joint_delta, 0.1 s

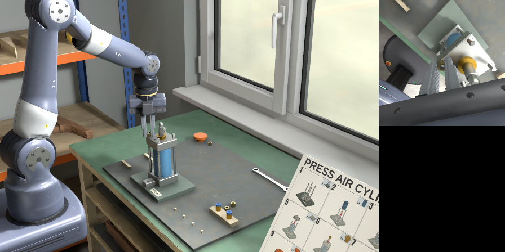R joints -8 23 97 0 60 125, 445 56 194, 0 1 -100, 89 -46 0, 12. Torso joints 471. Base. Camera -233 -1166 826, 52 76 -40, 82 -57 -2

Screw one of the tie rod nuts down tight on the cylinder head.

R501502497502503783488 B500500500
